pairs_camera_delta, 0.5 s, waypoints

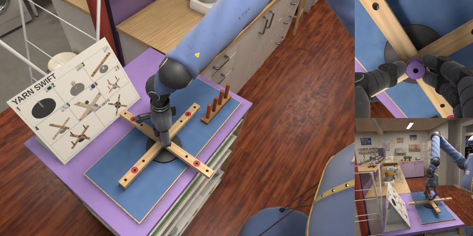R -55 68 952, -1 59 81, -28 -78 56, 23, tips 0 -23 176, 15 21 178, -15 25 178. Camera 908, 0 -59 -81

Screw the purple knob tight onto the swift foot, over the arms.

position x=-2 y=-2 z=+3 rotation rx=-0.4 ry=+34.7 rz=+47.3 grip=-16 thumb thumb_x=+0 thumb_y=+11 thumb_z=-4 index index_x=+0 index_y=-11 index_z=-3 middle middle_x=+0 middle_y=-11 middle_z=-3
